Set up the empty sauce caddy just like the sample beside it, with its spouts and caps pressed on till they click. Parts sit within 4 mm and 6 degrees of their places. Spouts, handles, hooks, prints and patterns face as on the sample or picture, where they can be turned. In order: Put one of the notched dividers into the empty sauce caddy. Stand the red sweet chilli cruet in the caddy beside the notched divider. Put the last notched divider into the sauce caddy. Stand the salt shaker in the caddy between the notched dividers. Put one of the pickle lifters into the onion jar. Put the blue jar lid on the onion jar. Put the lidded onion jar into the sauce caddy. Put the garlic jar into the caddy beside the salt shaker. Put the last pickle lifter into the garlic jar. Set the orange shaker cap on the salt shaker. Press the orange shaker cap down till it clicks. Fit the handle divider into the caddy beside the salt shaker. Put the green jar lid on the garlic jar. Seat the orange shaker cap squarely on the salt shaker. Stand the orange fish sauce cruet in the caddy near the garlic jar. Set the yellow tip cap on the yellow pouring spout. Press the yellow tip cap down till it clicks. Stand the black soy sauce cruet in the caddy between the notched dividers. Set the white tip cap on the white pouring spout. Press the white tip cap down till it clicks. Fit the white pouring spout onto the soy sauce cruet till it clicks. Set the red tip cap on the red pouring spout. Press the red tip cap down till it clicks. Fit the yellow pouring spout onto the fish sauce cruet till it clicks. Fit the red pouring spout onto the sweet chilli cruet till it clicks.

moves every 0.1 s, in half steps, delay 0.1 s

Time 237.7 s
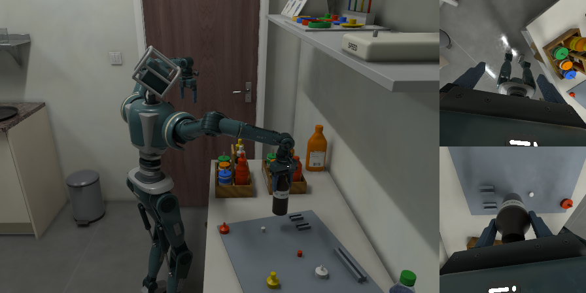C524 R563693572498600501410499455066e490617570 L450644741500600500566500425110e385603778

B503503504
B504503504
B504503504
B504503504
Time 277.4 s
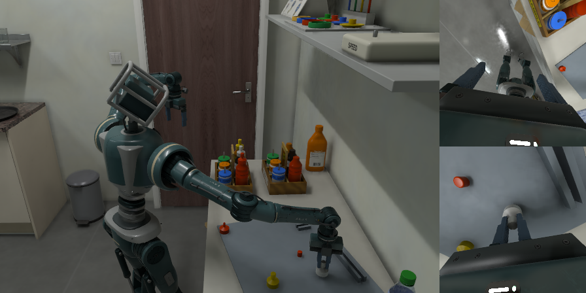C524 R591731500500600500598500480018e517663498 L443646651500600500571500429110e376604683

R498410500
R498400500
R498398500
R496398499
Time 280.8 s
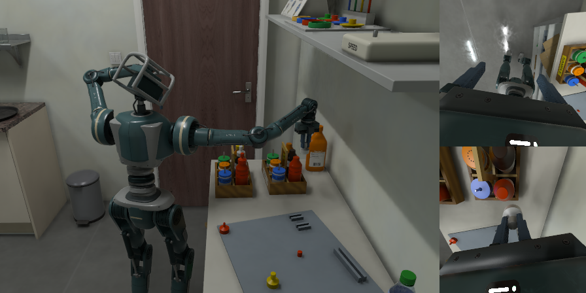C524 R602679657500600499595500530018e540652625 L398647716500600499596500474110e324604710

hold
hold
hold
hold
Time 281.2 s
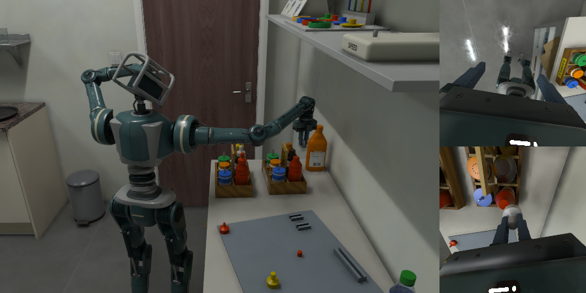C524 R602679657500600500595500531018e540652624 L398646715500600500597500474110e324604710

hold
hold
hold
hold
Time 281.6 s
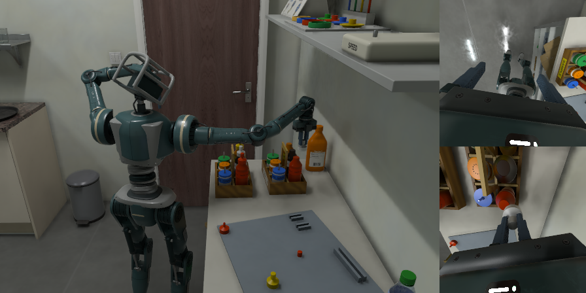C524 R602679658500600500595500531018e540652625 L398646715500600500597500474110e324604710

R496494510
R493492524
R486502553
R478516578
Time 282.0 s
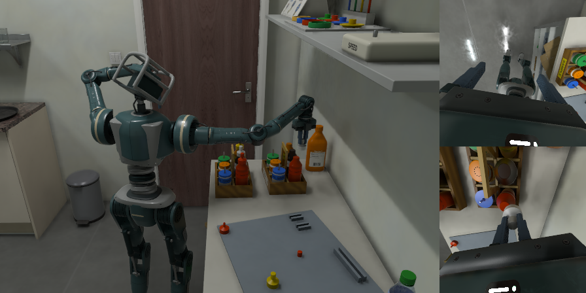C524 R601678662500600500595500531018e540652628 L398646715500600500597500474110e324604710

R474532588
R476540583
R484538554e498512520
R494532527
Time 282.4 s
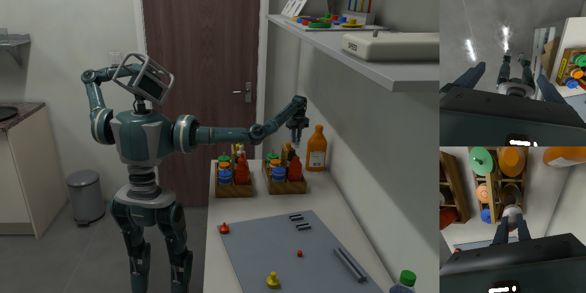C524 R595685679500600500595500531018e539656636 L398646715500600500597500474110e324604710

R499518507
hold
hold
hold
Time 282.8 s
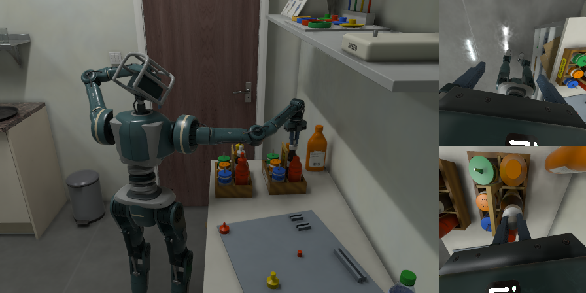C524 R595688681500600500595500531018e539656636 L398646715500600500597500474110e324604710

hold
R500500500
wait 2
R497506500499500499500
R496512499496500499500
R497518500
R500520500
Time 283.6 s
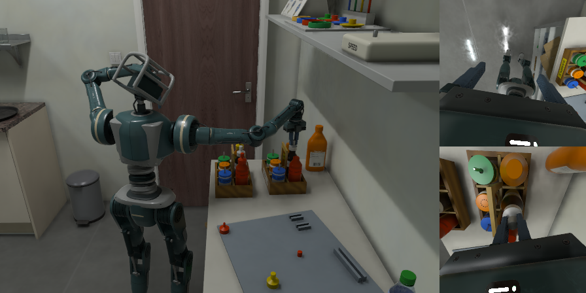C524 R594690681500600498595500531018e539658635 L398646715500600500597500474110e324604710

R500518500
R500514500
R500516500
R500520500
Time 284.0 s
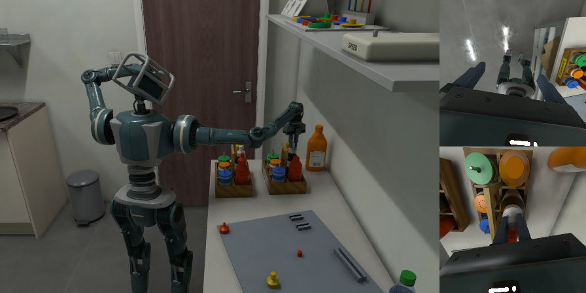C524 R594694681500600498595500531018e539659634 L398646715500600500597500474110e324604710

R501532501497500500500
R501544501
R500550503494500503500
R500558503
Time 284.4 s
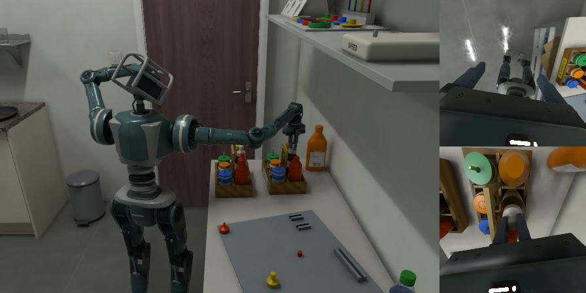C524 R594694681502600499595498531018e539659633 L397646715500600500597500474110e324604710

R501560501
hold
hold
R503548503494498506500
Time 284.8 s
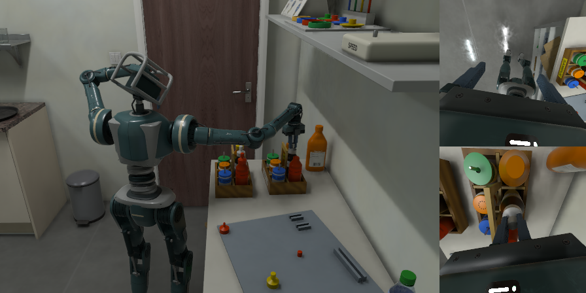C524 R594694681502600500595498530018e539659633 L396647715500600500597500474110e324604710

R503534503
R503520503496498504500
R503508503497500503513
R501506501
